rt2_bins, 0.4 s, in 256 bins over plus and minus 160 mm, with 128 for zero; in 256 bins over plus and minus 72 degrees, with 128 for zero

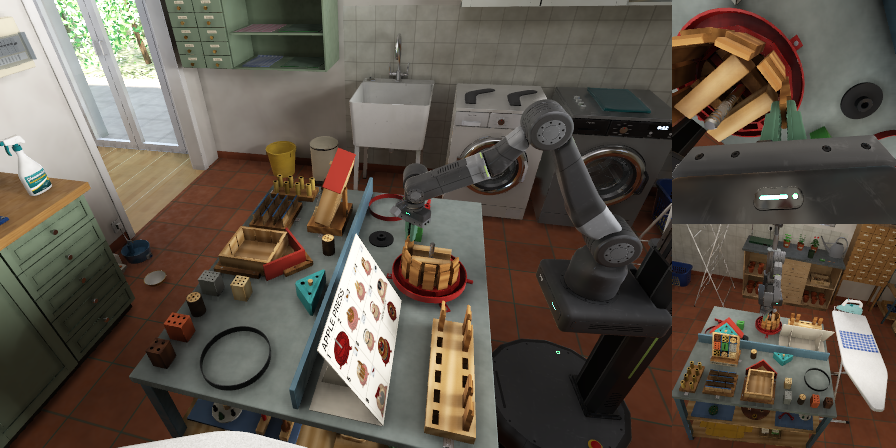R 622 -92 161, 0 0 -100, 79 -62 0, 7. Base. Camera 720 960 979, 12 -80 -59, -99 -12 -4

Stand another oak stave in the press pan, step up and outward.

0 128 128 120 128 128 128 255 128 128 128
